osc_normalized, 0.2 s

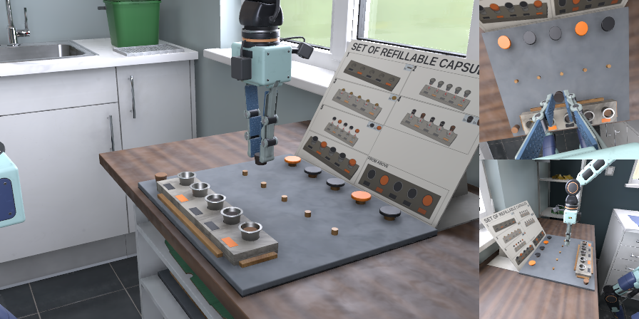R 514 -69 119, 1 0 -100, -1 -100 0, 23. Camera -34 -797 424, 53 77 -34, 82 -57 0

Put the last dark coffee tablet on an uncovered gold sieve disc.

[-0.151, 0.236, -0.009, 0.000, 0.000, 0.000, 0.67]
